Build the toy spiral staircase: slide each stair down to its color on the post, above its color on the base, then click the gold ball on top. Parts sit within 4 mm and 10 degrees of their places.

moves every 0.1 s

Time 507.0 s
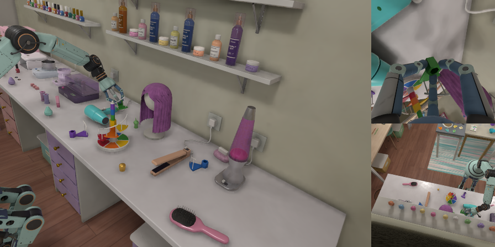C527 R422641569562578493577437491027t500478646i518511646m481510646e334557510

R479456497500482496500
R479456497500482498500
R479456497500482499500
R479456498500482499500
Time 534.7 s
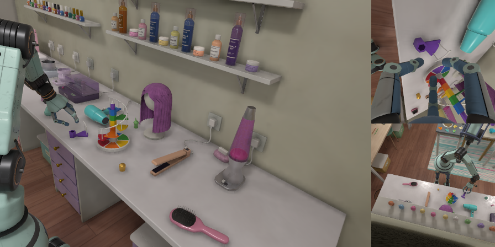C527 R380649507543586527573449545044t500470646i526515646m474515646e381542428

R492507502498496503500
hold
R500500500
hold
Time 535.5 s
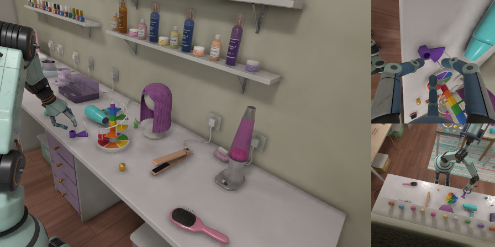C527 R378655508541587526573451547040t500471646i524514646m476514646e380544431

R498530501t500498501i502501501m499501501
R499526500t500502499i497498499m503498499
R500519500t500504500i498499501m502499501
R500511500t500511501i491495501m509495501
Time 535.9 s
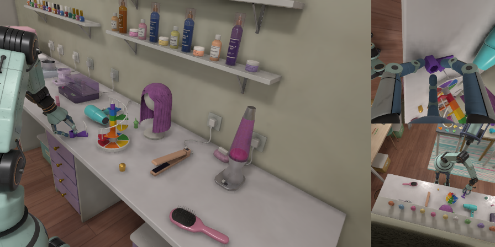C527 R378666508541587526573451548036t500474646i522513646m478513646e378548437

R500505500t500510501i492495501m509495501
R500502500t500511500i490494500m510494500
R500502500t500501499i497498498m503498498
Rt500504497i493495495m507495495
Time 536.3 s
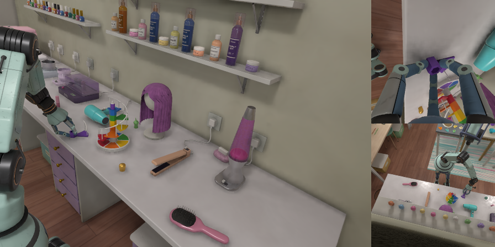C527 R377666508541587526573451547028t500479647i519512648m481512648e377549437

Rt500506496i489492493m511492493
Ri490493494
Ri490494495m510494495
Ri491494496
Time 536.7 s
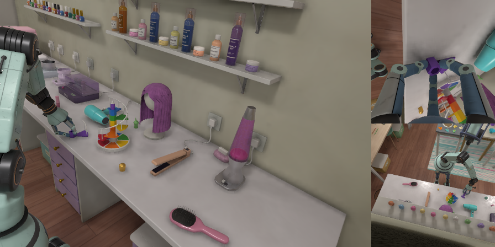C527 R378666508541587526573451548027t500480646i519511646m482511646e378549437

hold
hold
R500491500501500499500
R501480500502499498500
R506470501503494497500
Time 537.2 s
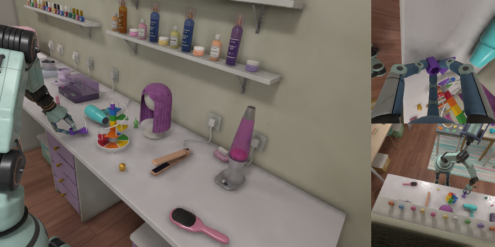C527 R378661508542586529572449548027t500479646i519511646m482511646e378547435

R512464502503489496500
R517461503502485497500
R519461504501482498500
R520463504501481498500
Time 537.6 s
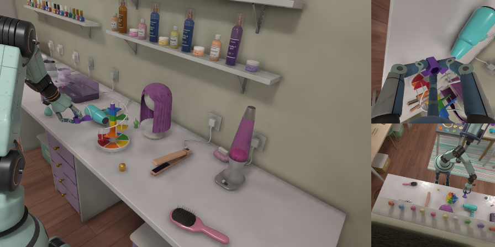C527 R385644510537583541556445562027t500479646i519510646m482511646e384539423

R520463504501481498500
R519463504501482499500
R519465504501482500500t500507497i490496496m509495496
R519467504501481500500
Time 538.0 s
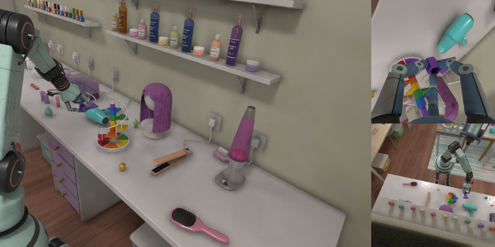C527 R393629512525582551537443574027t500479646i519511646m482511646e391533409

R518468504501481499500
R516470503501481499500
R515473502501481499500
R514478501501481499500
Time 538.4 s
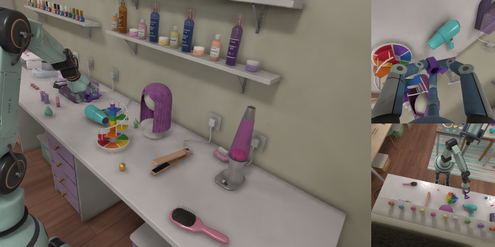C527 R400616513511582557515442580026t500479646i519511646m482511646e394530399

R512483500501481499500
R511487499501481499500
R510492497501481499500
R511493497501481499500
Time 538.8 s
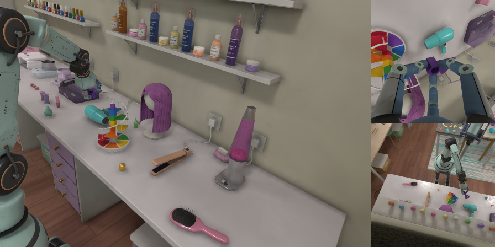C527 R405611513496581559491441580026t500479646i519511646m482511646e394529396

R512494497500480500500
R512495496500480500500
R512495497500481500500
R512496496500481499500
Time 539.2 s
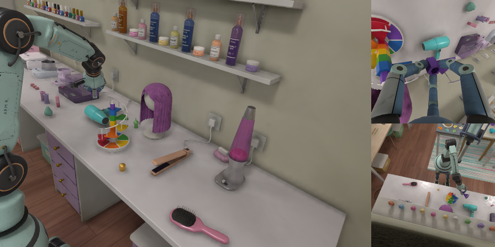C527 R409609511480581555469442575026t500479646i519511646m482511646e396530398

R512496496500481499500
R513496496500481500500
R513497496500481500500
R514497496499481499500
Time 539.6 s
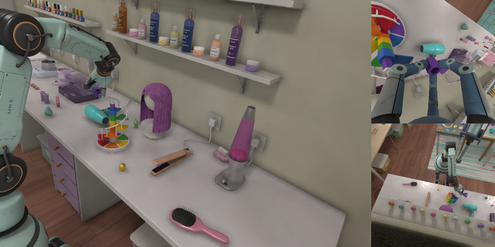C527 R415608509466582547448442563026t500479646i519511646m482511646e399532404

R514497496499482499500
R515497495499482499500
R515497495498481498500
R517497494497482497500
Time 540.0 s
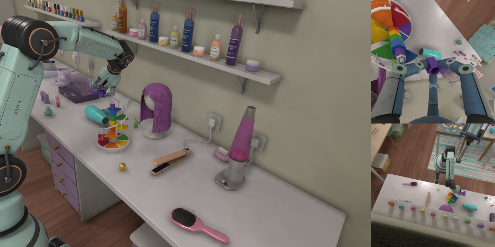C527 R421606506456584533431445548026t500479646i519511646m482511646e405536411

R519497494497483496500
R521497493497484494500
R521498493496487493500
R518498493496492493500
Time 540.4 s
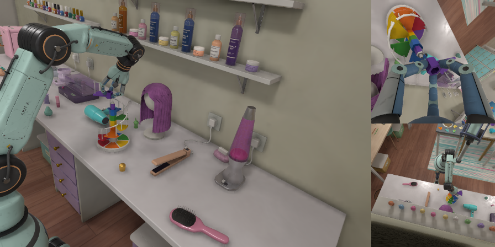C527 R430605503458589519418454535026t500479646i519511646m482511646e410540417

R513499495497497494500
R506499497498499496500
hold
R500500501
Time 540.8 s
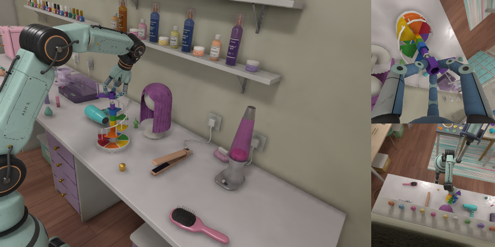C527 R433605502462591516416459534026t500479646i519511646m482511646e410541418

hold
hold
R500502500
R501505500
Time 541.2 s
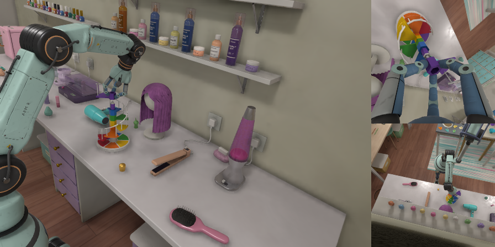C527 R433606502462591517416459534026t500479646i519511646m482511646e410541418

R501506500499499501500
R501505500
R501505500
R500505500
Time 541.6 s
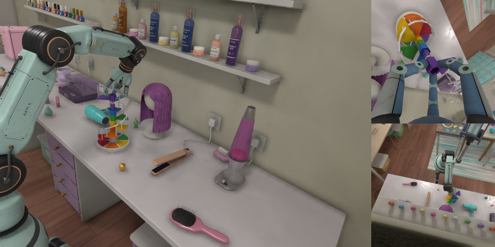C527 R433608502461591515416459534026t500479646i519511646m482511646e411541419

R500506500
R500506500
R500505500
R500505500
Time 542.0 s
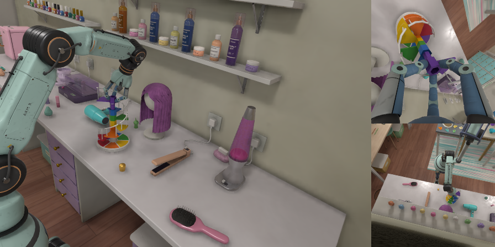C527 R433610502461591515416458534026t500479646i519511646m482511646e411542420

R500505500
R500505500
R500505500
R500505500
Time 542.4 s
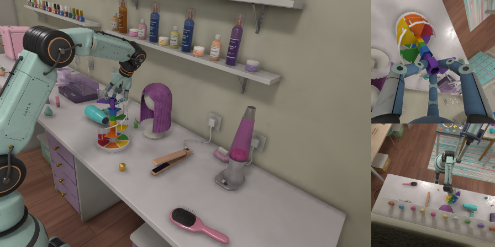C527 R433613502461591515416458534026t500479646i519511646m482511646e411542420

R500503500
hold
hold
R500507501m508496497
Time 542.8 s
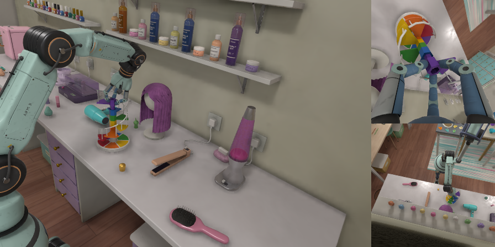C527 R433613502461591515416459534026t500479646i519511646m482511646e411542420

R500513501499500500500i491496496
R500513501t500506497m507497497
R500509500i492496497m507497498
R500505500m506497498
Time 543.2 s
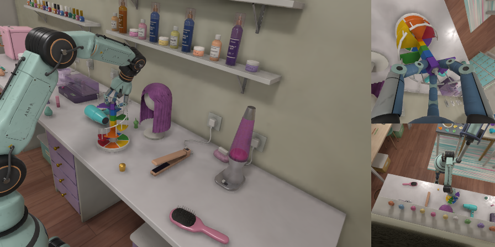C527 R433618502461591514416459534027t500479646i519511646m482511647e412543421

hold
Rt500505498
hold
Rt500504499i494497498m505497498
Rt500501499i498499499m502499499
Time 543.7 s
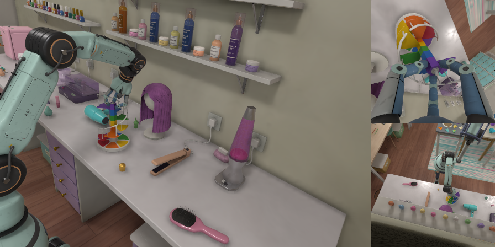C527 R433618502461591514416459534027t500479646i519511646m481511647e412543421

Rt500499500i501501500m499501500
Rt500497500i503502500m497502500
Rt500495500i504503500m496503500
Rt500492500i507504500m493504500
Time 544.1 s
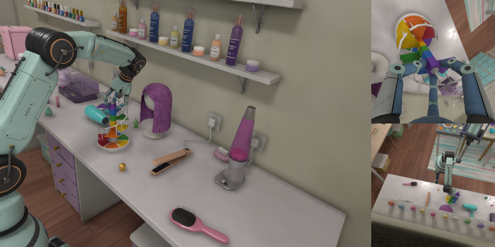C527 R433618502461591514416459534035t500475646i522514646m478513647e412543421

Ri505502500
Rm496501500
Rm499500500
hold
R501498500
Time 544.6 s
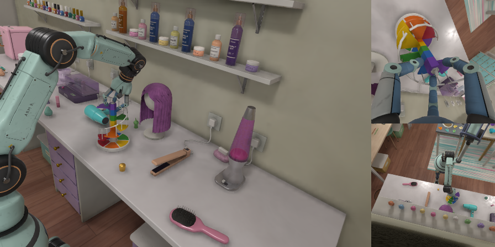C527 R433618502461591514416459534045t500470646i526515646m474515647e412543421

R504490499501500501500
R508483496501501503500
R512483490502504506500
R514489484504508509500
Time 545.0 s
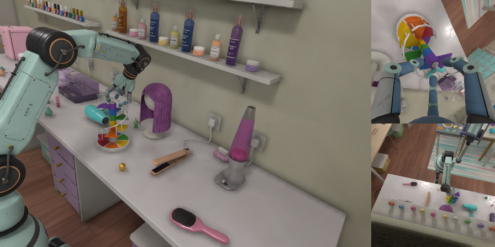C527 R437612499456588519420453537045t500470646i526515646m474515647e413542420

R513501477505512508500
R512513472504516506500
R511521470502518504500
R510524470501519503500
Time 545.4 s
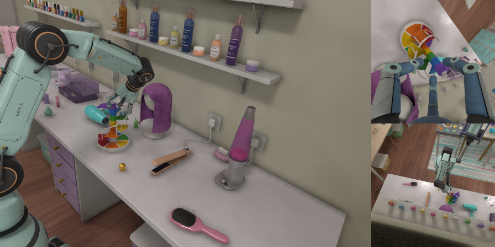C527 R442618488455583534435444552045t500470646i526515646m474515647e412538411

R510525469501519501500
R510526468501519500500
R510526468500519500500
R509526469500518500500
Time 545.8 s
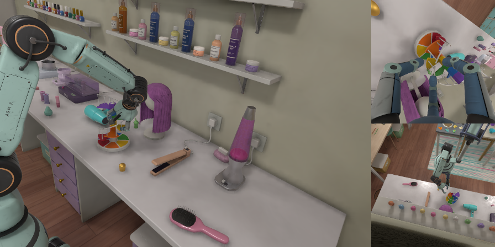C527 R447629475466581547453442566045t500470646i526515646m474515647e408534403

R509527469499519500500
R509526469498519499500
R509525470498519499500
R508524472497518498500
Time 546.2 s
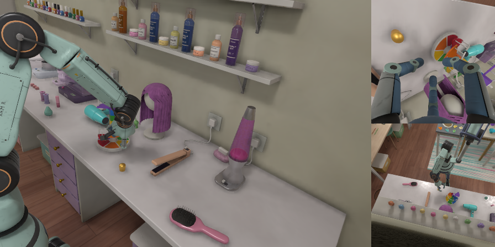C527 R451641462481582554473443578045t500470646i526515646m474515647e405532399

R507523475495517498500
R507520478494515499500
R506516482494511499500
R504512486495507499500
